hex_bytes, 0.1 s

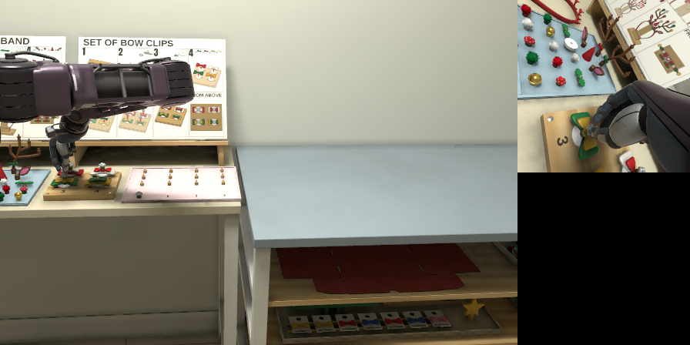R -479 507 1222, 1 100 0, -74 1 67, 4, tips 13 32 105, 20 49 105, 5 48 105, -8 34 56, -18 33 50. Base. Camera 578, 1 38 92, 100 -3 0

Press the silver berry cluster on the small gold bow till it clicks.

800803808800800800FCD8017DE81780080080080081080B7F37FF809800800800800800800
